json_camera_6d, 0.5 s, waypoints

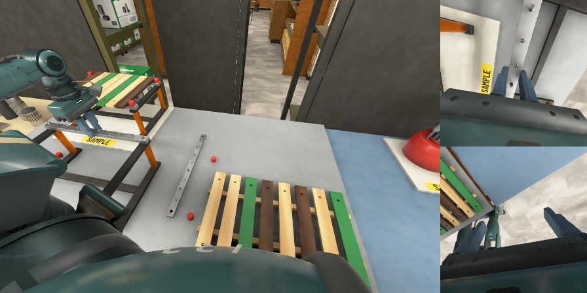R 477 187 174, 0 71 70, 87 35 -35, 110. L -405 -52 570, 6 71 70, -20 69 -69, 21. Base. Head 30 45. Camera 515, 0 -71 -70
{"right": {"position": [0.477, 0.187, 0.174], "rotation": [0.495, -0.611, 0.618, 0.869, 0.348, -0.352], "gripper": 0.110}, "left": {"position": [-0.405, -0.052, 0.570], "rotation": [0.977, 0.097, -0.190, -0.203, 0.694, -0.691], "gripper": 0.021}, "base": [0.000, 0.000, 0.000], "head": [0.517, 0.780]}

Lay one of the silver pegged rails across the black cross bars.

{"right": {"position": [0.476, 0.187, 0.174], "rotation": [0.495, -0.611, 0.618, 0.869, 0.348, -0.352], "gripper": 0.110}, "left": {"position": [-0.405, -0.052, 0.570], "rotation": [0.977, 0.094, -0.192, -0.203, 0.693, -0.691], "gripper": 0.032}, "base": [0.000, 0.000, 0.000], "head": [0.516, 0.780]}
